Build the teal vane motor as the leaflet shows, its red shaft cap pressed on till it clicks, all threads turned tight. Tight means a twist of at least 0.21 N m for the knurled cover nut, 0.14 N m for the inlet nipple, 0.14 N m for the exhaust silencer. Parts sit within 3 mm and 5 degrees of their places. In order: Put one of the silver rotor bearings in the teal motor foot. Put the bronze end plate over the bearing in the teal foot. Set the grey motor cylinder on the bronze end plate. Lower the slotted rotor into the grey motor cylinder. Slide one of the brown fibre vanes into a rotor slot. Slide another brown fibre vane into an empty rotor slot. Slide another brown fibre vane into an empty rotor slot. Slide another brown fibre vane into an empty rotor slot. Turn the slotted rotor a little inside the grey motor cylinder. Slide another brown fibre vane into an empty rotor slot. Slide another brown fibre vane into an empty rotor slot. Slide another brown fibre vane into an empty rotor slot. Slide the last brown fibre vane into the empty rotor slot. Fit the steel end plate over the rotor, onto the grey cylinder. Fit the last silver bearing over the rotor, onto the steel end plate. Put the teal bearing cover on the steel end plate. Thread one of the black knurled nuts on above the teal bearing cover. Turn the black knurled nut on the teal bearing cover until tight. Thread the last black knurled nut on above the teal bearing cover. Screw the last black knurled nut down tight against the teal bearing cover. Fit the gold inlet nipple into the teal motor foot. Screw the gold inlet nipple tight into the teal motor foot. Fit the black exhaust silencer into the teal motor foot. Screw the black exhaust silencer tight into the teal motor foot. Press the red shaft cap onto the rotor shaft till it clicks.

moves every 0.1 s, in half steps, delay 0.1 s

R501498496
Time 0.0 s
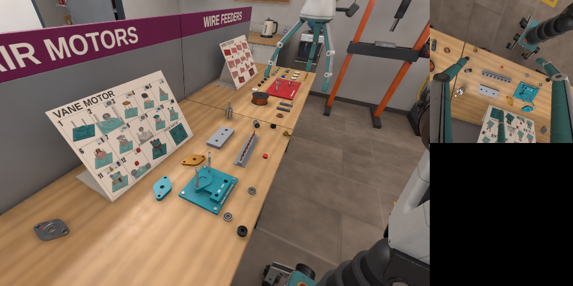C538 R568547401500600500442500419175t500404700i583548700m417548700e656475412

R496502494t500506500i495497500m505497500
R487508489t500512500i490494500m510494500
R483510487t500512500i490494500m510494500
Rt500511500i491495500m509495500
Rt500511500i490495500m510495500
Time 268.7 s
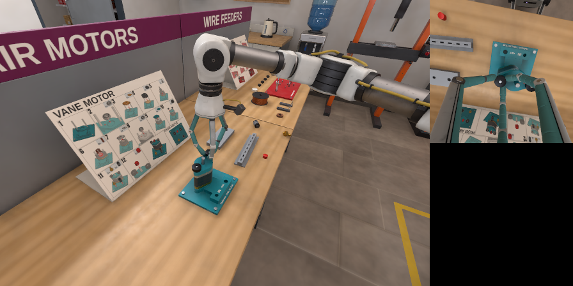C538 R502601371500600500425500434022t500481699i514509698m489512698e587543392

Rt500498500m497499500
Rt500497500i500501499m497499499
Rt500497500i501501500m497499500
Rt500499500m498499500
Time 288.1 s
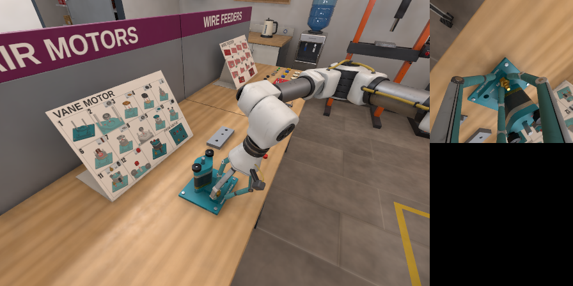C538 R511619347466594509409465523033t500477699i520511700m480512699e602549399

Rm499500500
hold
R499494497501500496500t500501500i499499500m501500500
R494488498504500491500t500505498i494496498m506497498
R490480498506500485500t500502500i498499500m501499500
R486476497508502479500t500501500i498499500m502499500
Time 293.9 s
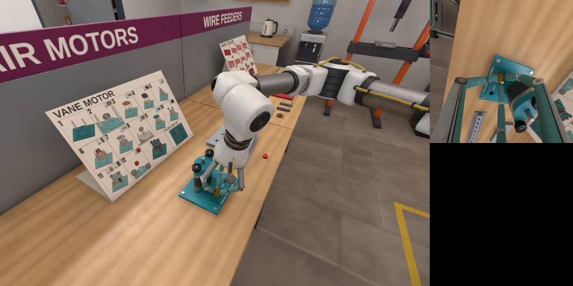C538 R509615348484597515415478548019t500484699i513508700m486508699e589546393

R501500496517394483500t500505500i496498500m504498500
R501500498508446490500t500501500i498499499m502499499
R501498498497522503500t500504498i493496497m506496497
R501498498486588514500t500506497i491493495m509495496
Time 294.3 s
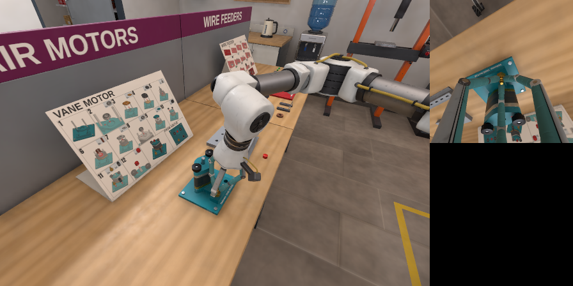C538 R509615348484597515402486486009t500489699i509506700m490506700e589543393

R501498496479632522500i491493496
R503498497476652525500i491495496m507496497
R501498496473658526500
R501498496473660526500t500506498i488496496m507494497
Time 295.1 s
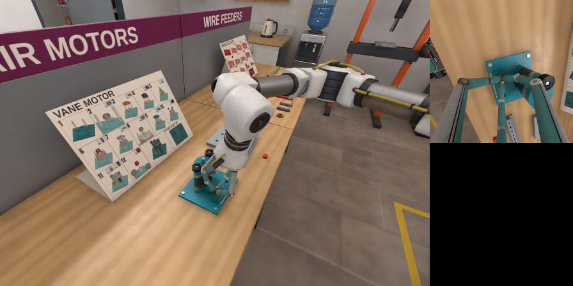C538 R509615348484598515477481596006t500491698i509504699m493505698e589549393

R501498498474662524500t500508497i485495494
R501496498476662525500
R501496498476662525500
R501496498475662527500
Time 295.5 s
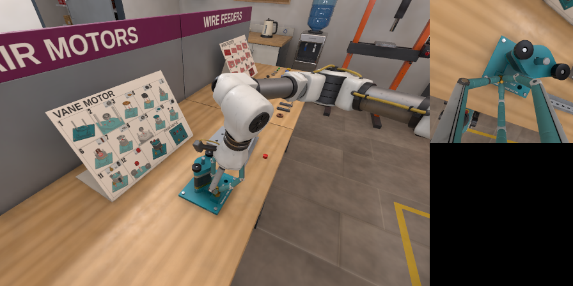C538 R509615348484598515561498579006t500490698i509504699m493504698e589552393

R501498498475662527500t500507497i488497495m505495498
R501496498475662527500t500506498i490499496m502496499
R501498498473662526500
R501498496473662526500t500507498i490497496m504494499
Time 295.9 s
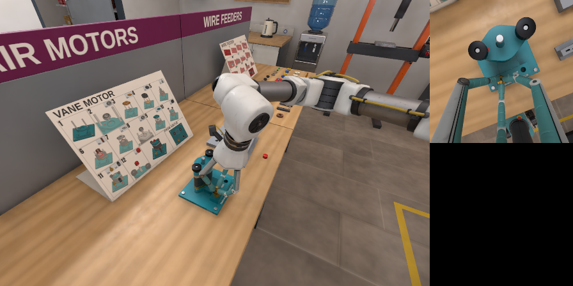C538 R509615348484597515599516503006t500490698i508504699m493505697e589556392

R501498496473662526500t500508498i489495496m506493498
R501498496474662524500t500509497i488494495m508492497
R501498496474660524500m509492496
R501498496476660525500i488495495e502522494
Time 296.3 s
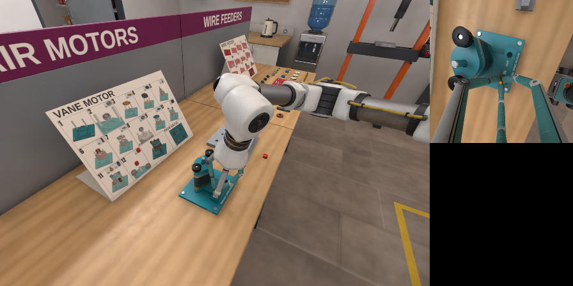C538 R509615348484598515562522425006t500490699i507504698m491505698e589561391

R501498498476662525500m510491496e503506499
R499498497475662527500
R501498498473662526500
R501498498476654525500i489497497
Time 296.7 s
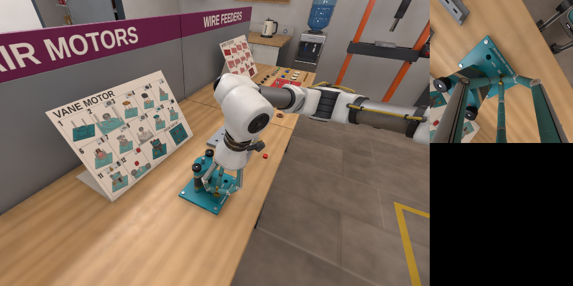C538 R509615348484597515479512403005t500491698i507504698m491505699e589564390

R500498500482614519500
R501498498489566511500
Rm511490494
hold
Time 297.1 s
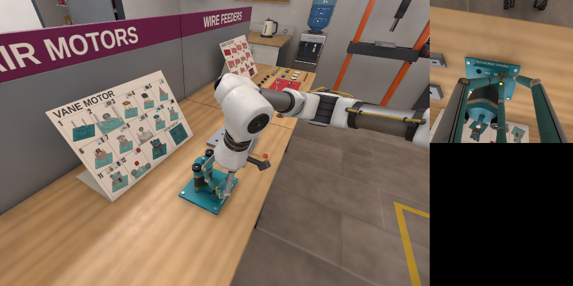C538 R509615348484597515422497438005t500491698i507504698m491505699e589568389

hold
hold
R500496500t500506498i491498498m508492496
R500494500503492499500t500502499i497499499m503497498
R500494500509452493500t500499500i501500500m499500500
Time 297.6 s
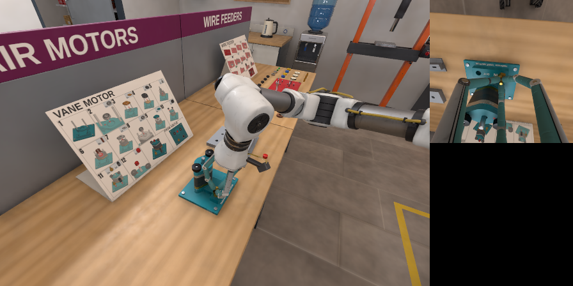C538 R509615348484598515420496440005t500491698i507504698m491505699e589568389

R501494498516404485500t500499500i501501500m499501500
R501496498523366479500t500498500i500500499m498501500e503462514
R501496498526348476500t500498500i500500499m498502500
R501498498526342476500t500497500i501500499m497501500
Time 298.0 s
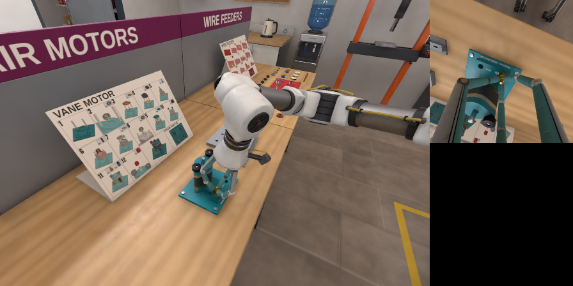C538 R509615348484597515448505415010t500489698i510506699m489506699e589565390

R501496498526340476500t500499500i501500500m498501500
R501498496527340474500i501500500
R501498496527338474500
R501498496527338474500t500498501i502501501m499501500
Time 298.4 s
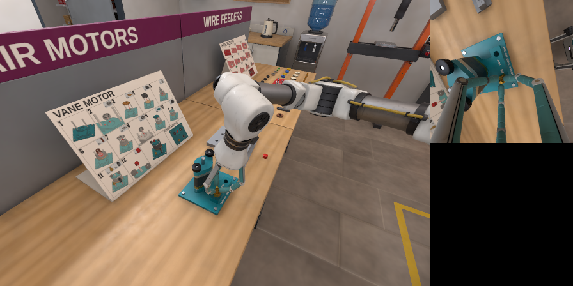C538 R508615348483597515532520407014t500487698i511506698m487507699e589560391

R501496498527338474500i502502501
R501498498526338476500t500498501i502502501
R501498498526338476500
R501498496526338476500t500499500i501500500
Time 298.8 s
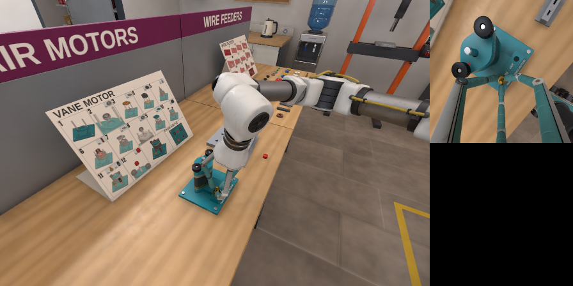C538 R508615348484597516593520469018t500485699i513508699m486508699e589555392

R503498497527338474500t500499500i501500500
R501496496527340474500
R501498496527340474500e501474503
R501496498526338476500
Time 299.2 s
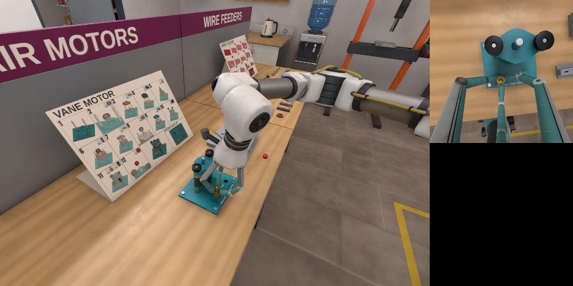C538 R509615348484597515584505554020t500484700i514508699m486508699e589552393

R501496498526338476500
R501496498526338476500
R501498496527338474500
R501498498527338474500
